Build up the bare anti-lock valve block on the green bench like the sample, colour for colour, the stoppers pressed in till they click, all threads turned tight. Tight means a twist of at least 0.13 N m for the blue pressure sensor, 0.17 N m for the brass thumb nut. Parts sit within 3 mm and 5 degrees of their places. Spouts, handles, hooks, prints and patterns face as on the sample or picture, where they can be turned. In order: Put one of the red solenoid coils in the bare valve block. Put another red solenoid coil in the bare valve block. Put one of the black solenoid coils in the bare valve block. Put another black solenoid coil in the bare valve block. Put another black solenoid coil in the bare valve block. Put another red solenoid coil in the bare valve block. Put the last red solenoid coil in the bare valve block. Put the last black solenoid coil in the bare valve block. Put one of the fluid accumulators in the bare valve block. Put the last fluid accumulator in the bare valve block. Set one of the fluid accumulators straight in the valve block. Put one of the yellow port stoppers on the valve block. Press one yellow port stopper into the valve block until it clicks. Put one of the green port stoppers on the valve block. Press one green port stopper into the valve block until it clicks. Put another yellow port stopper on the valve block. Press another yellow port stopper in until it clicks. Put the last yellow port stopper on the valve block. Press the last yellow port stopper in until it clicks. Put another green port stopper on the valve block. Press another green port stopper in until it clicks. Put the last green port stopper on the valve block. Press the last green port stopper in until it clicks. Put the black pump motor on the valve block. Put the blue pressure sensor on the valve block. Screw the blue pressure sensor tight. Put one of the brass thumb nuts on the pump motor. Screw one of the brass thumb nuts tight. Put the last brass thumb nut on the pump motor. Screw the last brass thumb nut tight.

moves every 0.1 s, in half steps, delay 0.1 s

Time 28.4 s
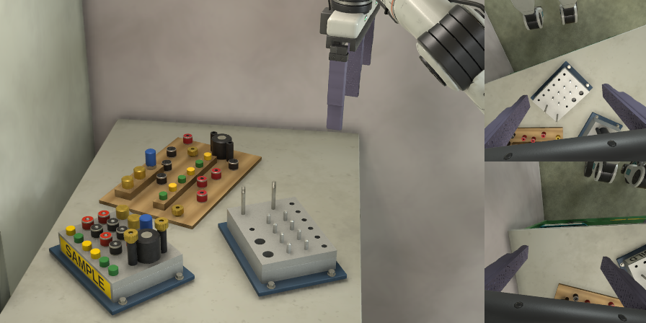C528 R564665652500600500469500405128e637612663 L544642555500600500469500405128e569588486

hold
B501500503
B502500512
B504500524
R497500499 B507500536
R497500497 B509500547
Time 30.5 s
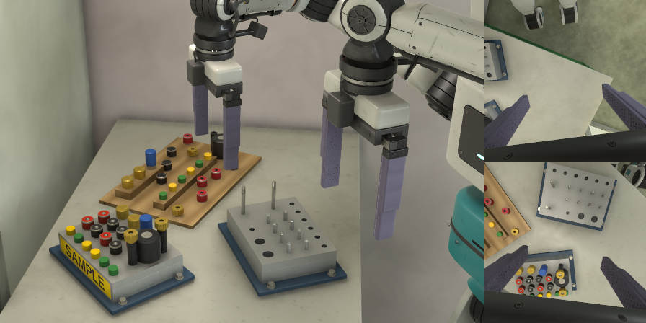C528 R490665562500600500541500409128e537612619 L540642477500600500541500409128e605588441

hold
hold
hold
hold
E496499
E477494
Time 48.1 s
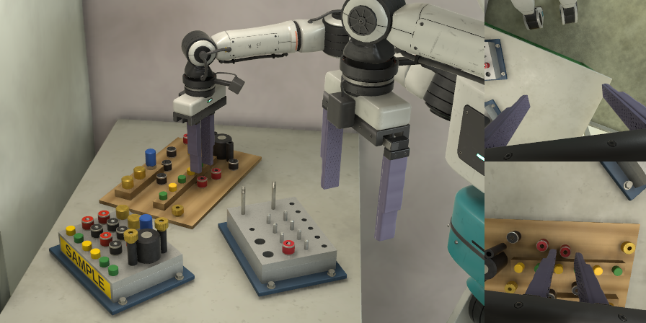C528 R480713632501600499447500415032e554641648 L540642477500600500541500409128e605588441

hold
R500500500
hold
R499500498
R499508498
R501516497
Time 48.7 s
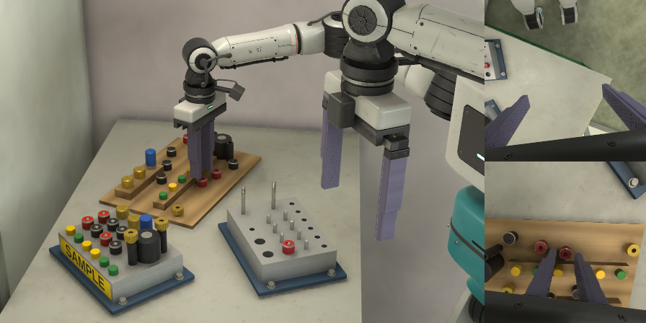C528 R480715632500600500447500415032e554641648 L540642477500600500541500409128e605588441

R502518499
R500518500
R500520500
R500518500
R500510500
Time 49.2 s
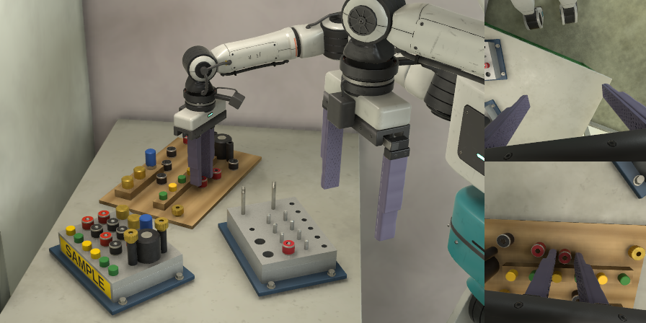C528 R481720632500600500447500415032e553642648 L540642477500600500541500409128e605588441

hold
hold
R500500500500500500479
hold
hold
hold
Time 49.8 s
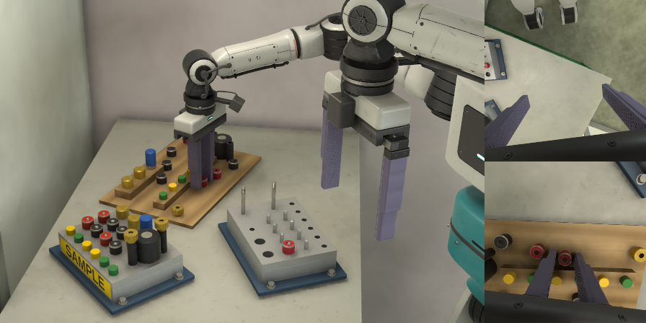C528 R481721632500600500447500415021e553642648 L540642477500600500541500409128e605588441

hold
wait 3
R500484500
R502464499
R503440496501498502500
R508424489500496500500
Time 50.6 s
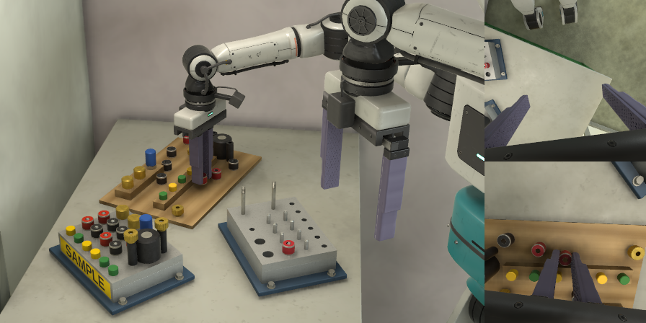C528 R481716632500600500447500415022e554641649 L540642477500600500541500409128e605588441

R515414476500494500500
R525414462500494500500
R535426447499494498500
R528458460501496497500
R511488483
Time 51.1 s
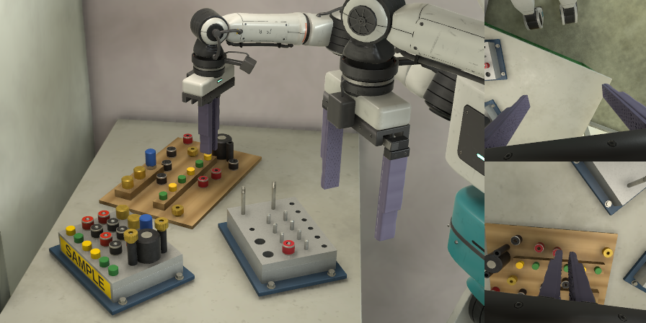C528 R487694622499600500452499412011e556640650 L540642477500600500541500409128e605588441

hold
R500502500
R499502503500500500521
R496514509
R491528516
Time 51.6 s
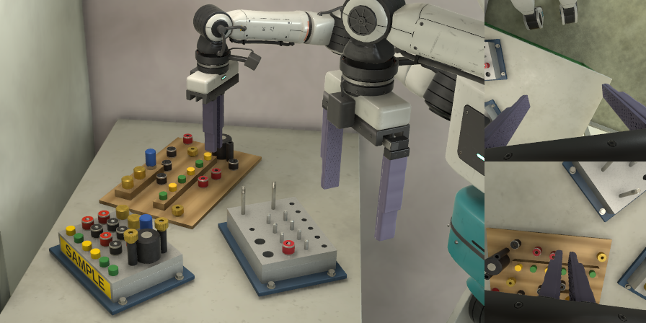C528 R487694622499600501452500412011e556640650 L540642477500600500541500409128e605588441

R483546527
R479558534
R479562536
R481560533500500500500
R488550520
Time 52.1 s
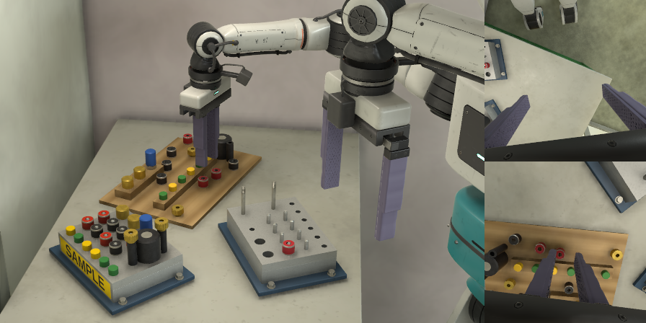C528 R483708630500600500452500412032e555642649 L540642477500600500541500409128e605588441

R494536510
R497518504
hold
hold
R500506500
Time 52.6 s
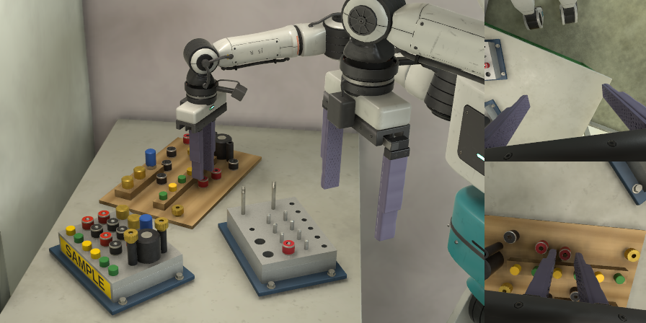C528 R481715632500600500452500412032e554642649 L540642477500600500541500409128e605588441

R501514502
R501520502
R500520500
R500518500
R499516498498500501500
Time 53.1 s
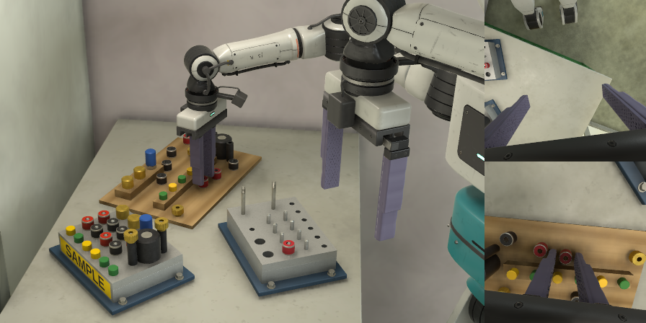C528 R481720632500600500452500412032e554643648 L540642477500600500541500409128e605588441

R499510498
hold
R500500500
R500500500500500500479
hold
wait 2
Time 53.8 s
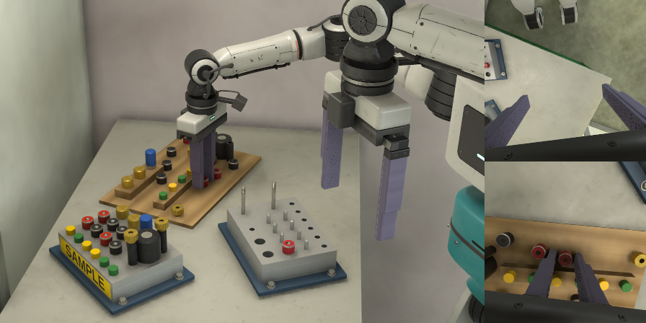C528 R481721632500600500452500412022e554643648 L540642477500600500541500409128e605588441

hold
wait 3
R500482500
R502462499500498500500
R504442495
R508426489500498500500
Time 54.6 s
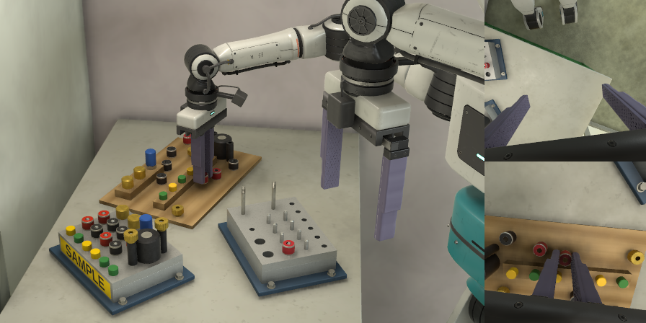C528 R482715632500600500453500412021e555642649 L540642477500600500541500409128e605588441

R515414478500496500500
R524412464501496497500
R534424445501496497500
R545440431499496498500
R553462422500496500500
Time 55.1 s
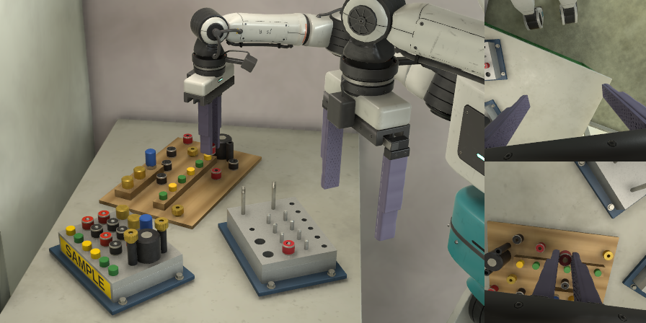C528 R488694622500600500456500410021e557641650 L540642477500600500541500409128e605588441

R558480414499496498500
R559494412499496498500
R558500410499496498500
R558502410497496499500e489486492 Le502500499
R558500410496496497500
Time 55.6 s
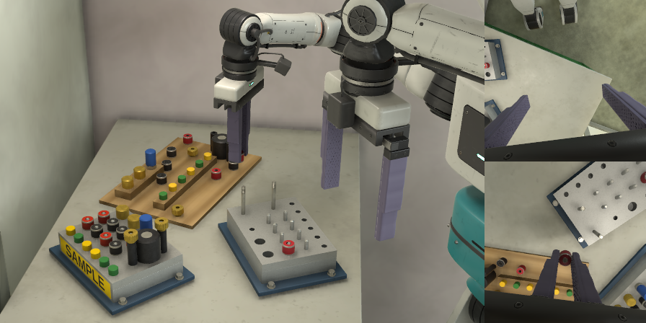C528 R504690599499600501459501409021e556639649 L540642477500600500541500409128e605588442

R558500410496496497500
R560502409499496498500
R560504409499496498500
R560506409499496498500
R557514411497496499500e459470456
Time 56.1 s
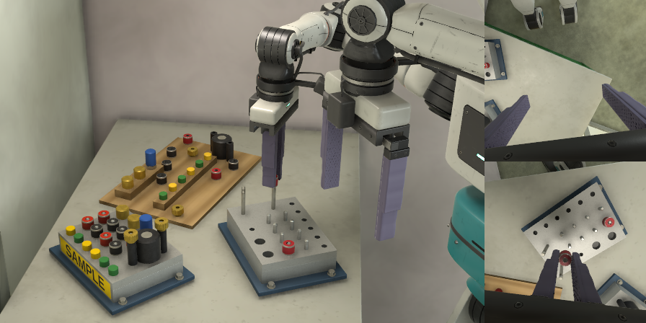C528 R520690575499600501462500407021e547633642 L540642477500600500541500409128e605588442

R555522416497496499500e460466451
R546534430496496497500
R533544448498496496500
R518544470
R507536487
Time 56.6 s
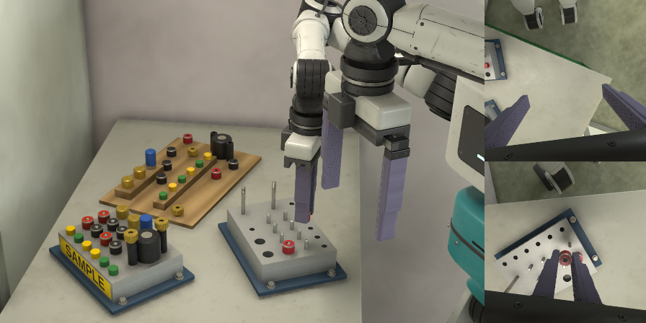C528 R532698557500600501466501406021e538629631 L540642477500600500541500409128e605588442

R503520496498500501500
R500506500
hold
hold
R500500500
R500504500
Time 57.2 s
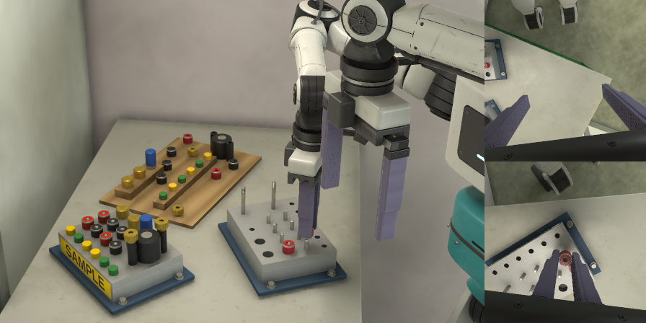C528 R532702556500600500466500406021e537630631 L540642477500600500541500409128e605588442

R499510498
R499512498
R500510500
R500510500
R500510500
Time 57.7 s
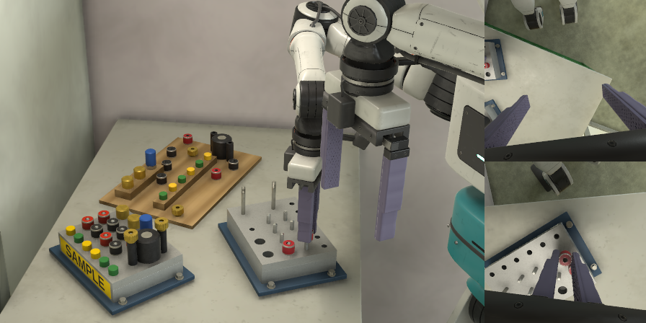C528 R532705556500600500466500406021e537631631 L540642477500600500541500409128e605588442

R500510500
R500510500
R500510500
R500508500
R500508500
